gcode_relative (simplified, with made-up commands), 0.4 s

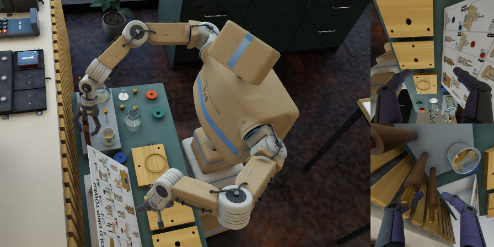R 573 -161 131, 21 28 -94, -81 59 0, 37, tips 0 -27 146, 0 27 146. L 413 263 178, -2 -17 -98, 99 -11 0, 90, tips 0 53 146, 0 -53 146. Base. Camera 614 665 1436, -29 -47 -83, -93 35 13

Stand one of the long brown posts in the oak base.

T1 G91 G1 X0.4 Y2.1 Z-2.5 A0.0 B0.0 C0.0 S37.5
T2 G91 G1 X0.0 Y0.0 Z0.0 A0.0 B0.0 C0.0 S89.8
